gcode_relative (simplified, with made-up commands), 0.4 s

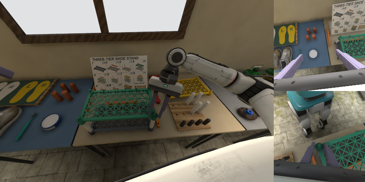R 337 -163 191, -31 29 -91, 61 79 4, 36. L 479 369 419, 41 -7 -91, -18 -98 0, 128. Base. Head -15 47. Camera 147 -21 584, 66 -18 -73, -26 -97 0

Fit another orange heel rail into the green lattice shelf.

T2 G91 G1 X-8.0 Y43.1 Z-11.4 A-0.9 B-0.2 C4.7 S128.0
